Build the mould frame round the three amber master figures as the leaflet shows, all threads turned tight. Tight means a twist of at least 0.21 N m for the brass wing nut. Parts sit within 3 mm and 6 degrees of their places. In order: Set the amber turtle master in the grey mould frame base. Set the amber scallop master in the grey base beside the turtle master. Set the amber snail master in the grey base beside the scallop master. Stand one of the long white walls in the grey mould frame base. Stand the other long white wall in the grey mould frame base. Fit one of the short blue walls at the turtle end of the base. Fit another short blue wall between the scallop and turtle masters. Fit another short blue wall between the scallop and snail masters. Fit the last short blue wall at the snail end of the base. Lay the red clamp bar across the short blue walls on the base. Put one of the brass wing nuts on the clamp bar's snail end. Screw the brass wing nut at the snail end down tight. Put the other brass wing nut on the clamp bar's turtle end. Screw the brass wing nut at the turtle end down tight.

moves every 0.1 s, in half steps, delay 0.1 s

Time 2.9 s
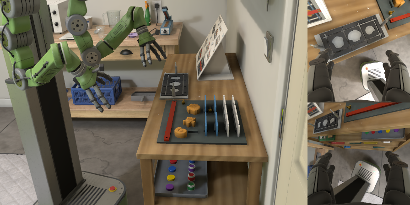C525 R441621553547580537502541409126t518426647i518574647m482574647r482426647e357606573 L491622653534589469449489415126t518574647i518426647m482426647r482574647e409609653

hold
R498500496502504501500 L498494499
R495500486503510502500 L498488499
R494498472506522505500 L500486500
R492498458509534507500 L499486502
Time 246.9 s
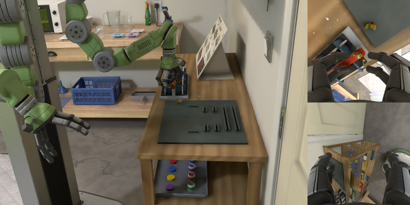C525 R424621462560580498420560499126t518426647i518574647m482574647r482426647e374608530 L508638606500600500429500429036t519526631i518474631m482474630r482526631e435601605

L497498500498496499500i500505500r500495500
L497498500498494499500t500498500i500505500m500505500r500495500
L497498500500494500500t500499500i500505500m500505500r500495500
L497498500500496500500t500498500i500505500m500505500r500495500
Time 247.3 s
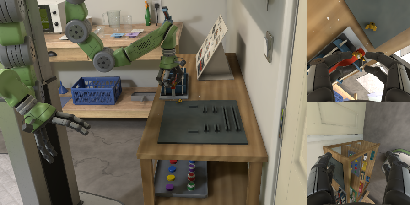C525 R424621462560580498420560499126t518426647i518574647m482574647r482426647e374608530 L508638606501600500432500427025t519520631i518479630m482479630r482521631e435602605

L497500500500496500500t500497500i500500499m500505500r500495500
L498500499500494500500t500496500i500499500m500505500r500495500
L498498499500494500500t500496500m500505500r500495500
Lt500496500m500505500r500495500
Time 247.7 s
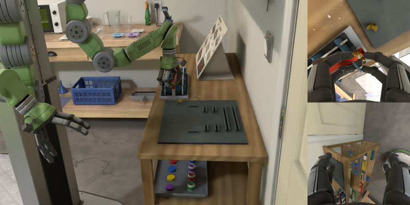C525 R424621462560580498420560499126t518426647i518574647m482574647r482426647e374608530 L508638606500600500435500424020t519517631i518481630m482485630r482515631e435602605

Lt500496500m500505500r500495500
L499500502500506500500t500496500m500505500r500495500
L500500503500518500500t500501500m500505500r500495500
L502498504500530500500m500505500r500495500
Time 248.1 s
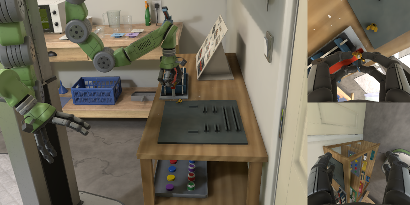C525 R424621462560580498420560499126t518426647i518574647m482574647r482426647e374608530 L508638605500600500435500424017t519513631i518481631m482491630r482509631e436602605

L505498506500550500500t500498498i500504498m500502498r500497498
L508500506500572500500t500493496i500511495m500508494r500492494
L511500506500592500500t500489494i500516492m500512491r500487490
L512498504500606500500t499489494i500516492m500513491r500487490
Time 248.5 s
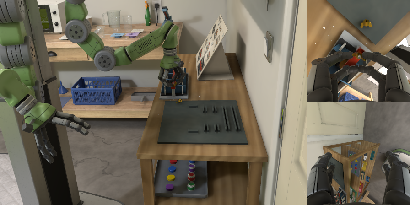C525 R424621462560580498420560499126t518426647i518574647m482574647r482426647e374608530 L509638607500600500411500454017t519514630i518481630m482494630r482506630e437600605

L514496501500614500500r500487491
L517496498498614499500t500489494i500513494m500514492r500486491
L518496493498614499500i500513493
L515496491500614500500
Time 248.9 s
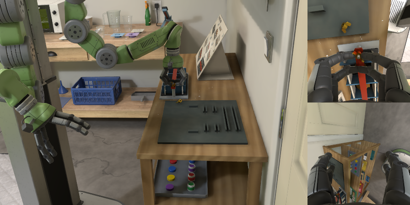C525 R424621462560580498420560499126t518426647i518574647m482574647r482426647e374608530 L512638607499600500406500534010t518512630i518486629m482494629r482505629e439597605

L511496486500616500500
L508496483500616500500
L505496481498614499500
L500496480498614499500
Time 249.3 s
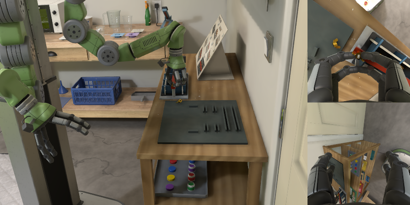C525 R424621462560580498420560499126t518426647i518574647m482574647r482426647e374608530 L515638605499600500466499594010t519511630i518485630m482495629r482505629e441594604

Re500502500 L495496481500614500500e494480495
L492496481500614500500e491480495
Re500498503 L488496483500614500500e488482496
L485496486500614500500
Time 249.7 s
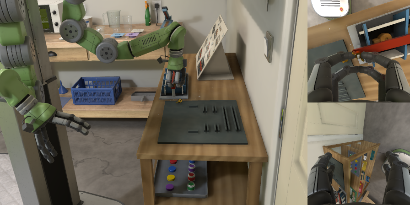C525 R424621462560580498420560499126t518426647i518574647m482574647r482426647e374607530 L515638601499600500550500587010t519511630i518485630m482495629r482505629e440590604

L483496489500614500500
L481496492500614500500
L480498497500614500500
L479498501500614500500
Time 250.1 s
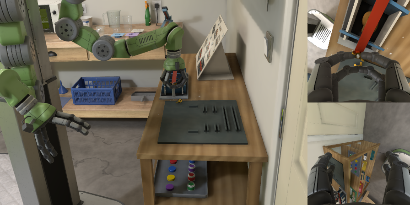C525 R424621462560580498420560499126t518426647i518574647m482574647r482426647e374607530 L512638599500600501598500518010t519511630i518485630m482495629r482505629e436587603

L481496505500614500500
L483496509500614500500
L485496513500614500500
L488498516500612500500
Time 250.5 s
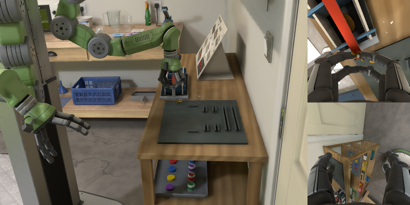C525 R424621462560580498420560499126t518426647i518574647m482574647r482426647e374607530 L509638599500600500577500437010t519511630i518485631m482495629r482505629e432584604

L491498515500598500500
L495498514500580500500
L497498513500564500500
L499496512501554498500
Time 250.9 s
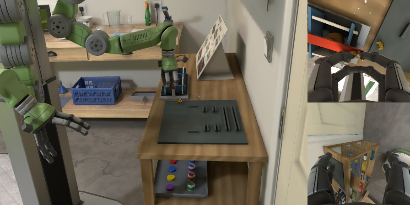C525 R424621462560580498420560499126t518426647i518574647m482574647r482426647e374607530 L507638602500600500514500401010t519511630i518485631m482495629r482505629e430581604

L500498510501546498500
L501498508500538500500
L502496507500532500500
L502496507500528500500
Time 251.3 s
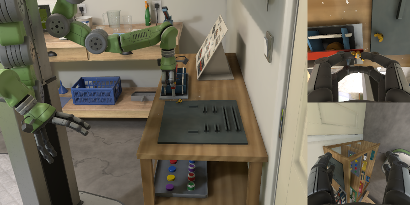C525 R424621462560580498420560499126t518426647i518574647m482574647r482426647e374607530 L507638603500600500479500402010t519511630i518485631m482495629r482505629e430580604

L502498507500524500500
L502498504501520498500
L502496504
L502496504500504500500i500515491
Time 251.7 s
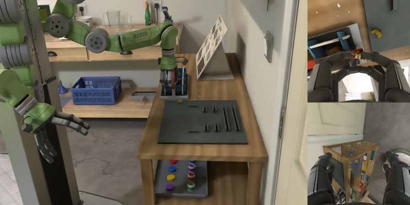C525 R424621462560580498420560499126t518426647i518574647m482574647r482426647e374607530 L507638604500600500461500408010t519511630i518485631m482495629r482505629e430579604

hold
hold
L500498503500504497500
L502498504500508497500
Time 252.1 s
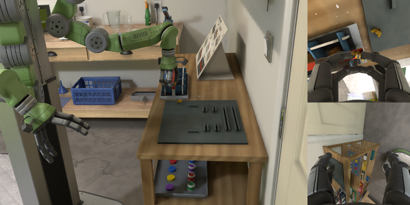C525 R424621462560580498420560499126t518426647i518574647m482574647r482426647e374607530 L507638604500600500459500409010t519511630i518485631m482495629r482505629e430579604

L502496504500506500500
hold
hold
L499500502500500500500
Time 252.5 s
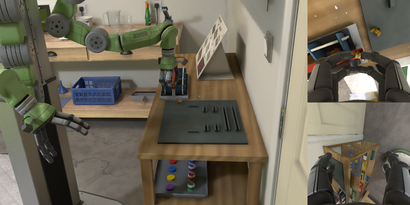C525 R424621462560580498420560499126t518426647i518574647m482574647r482426647e374607530 L507638604500600500456500410010t519511630i518485631m482495629r482505629e430579605

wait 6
Lm500513492r500487491
Lt499491494i500514491m500512492
L499498502500498500500t500496497i500507496m500505496r500495496
L502498501500496500500t501500500i500501500m500498500r500502500
L500496500501484498500t500501500i500499500m500496500r500504500
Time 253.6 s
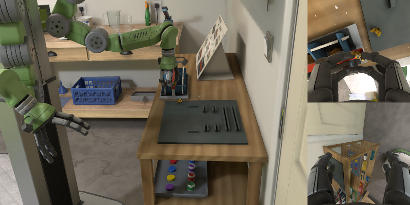C525 R424621462560580498420560499126t518426647i518574647m482574647r482426647e374607530 L507638604500600499457499410010t519511630i518485631m482495629r482506629e430579604

L500496497501468498500t500501500i500498500m500496500r500504500
L501498493500446500500t499501499i500497500m500496500r500504500
L501500488500424500500t500502499i500496500m500496500r500504500
L500500487500406500500t500509500i500491500m500488501r500512501
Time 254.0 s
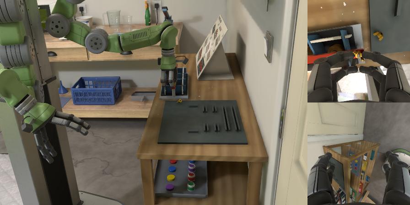C525 R424621462560580498420560499126t518426647i518574647m482574647r482426647e374607530 L507638604501600500480500402014t519514631i518483631m482491629r482510629e430580604

L501498486500396500500t500513501i500487500m500484501r500516501
L504500485500392500500t499510501i500491500m500486501
L507500488500392500500i500496500
L509498489500392500500i500501500
